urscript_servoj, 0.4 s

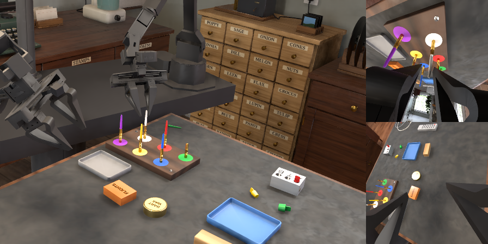R joints 20 9 98 29 40 147, 514 -234 201, 42 49 -77, 62 -77 -15, 66. L joints 69 14 113 -52 40 89, 313 89 97, 61 -18 -78, 30 95 2, 20. Camera 1185 -601 597, -65 63 -42, 65 75 10
servoj([0.3552, 0.1620, 1.7106, 0.5062, 0.7027, 2.5708]) # right
rq_move(0) # right
servoj([1.2129, 0.2427, 1.9793, -0.9160, 0.6905, 1.5588]) # left
rq_move(177) # left

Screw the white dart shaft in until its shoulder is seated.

servoj([1.0969, 0.3916, 1.6090, -0.3007, 1.0856, 1.4858]) # left
